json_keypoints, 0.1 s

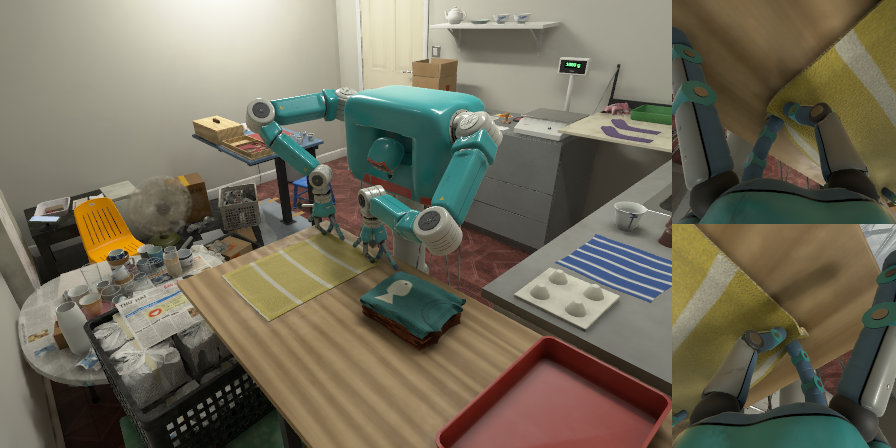R 244 -181 15, 0 0 -100, -100 0 0, 3, tips 0 -6 124, 96 0 109, 0 10 124, -96 0 109. L 243 77 14, 0 1 -100, 100 0 0, 4, tips 0 8 123, 94 0 111, 0 -10 123, -96 0 108. Base. Camera 1027 943 760, -53 -71 -46, -78 62 -7
{"right": {"points": [244.0, -180.5, 135.4, 255.7, -181.0, 15.4, 233.1, -181.0, 15.4], "thumb": [0.0, -6.0, 124.0], "index": [95.8, 0.0, 108.7], "middle": [0.0, 10.0, 124.0], "ring": [-95.7, 0.0, 108.8]}, "left": {"points": [243.5, 75.3, 134.4, 255.5, 76.5, 14.4, 231.3, 76.5, 14.4], "thumb": [0.0, 8.0, 122.9], "index": [93.8, 0.0, 110.8], "middle": [0.0, -9.5, 123.3], "ring": [-96.2, 0.0, 108.3]}, "base": [0.0, 0.0, 0.000]}

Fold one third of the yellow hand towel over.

{"right": {"points": [247.5, -181.5, 132.2, 257.9, -181.9, 12.3, 237.9, -182.0, 12.2], "thumb": [0.0, 23.0, 100.0], "index": [90.8, 0.0, 112.7], "middle": [0.0, -28.0, 88.0], "ring": [-90.7, 0.0, 112.8]}, "left": {"points": [246.2, 75.1, 131.2, 255.9, 76.6, 11.2, 235.9, 76.5, 11.2], "thumb": [0.0, 4.6, 122.7], "index": [96.8, 0.0, 107.8], "middle": [0.0, -10.5, 123.3], "ring": [-96.3, 0.0, 108.2]}}
